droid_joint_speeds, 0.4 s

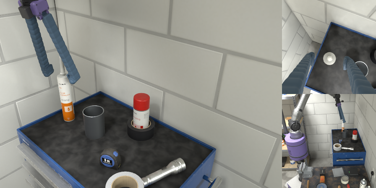R joints 17 28 96 -5 42 16, 780 -249 227, 22 -12 -97, -50 -87 0, 110. Torso joints 286. Camera -143 -500 650, 87 -7 -49, -7 -100 2

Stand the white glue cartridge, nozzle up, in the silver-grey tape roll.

[0.00, 0.10, 0.03, -0.01, -0.12, 0.01, 0.42, 0.000]
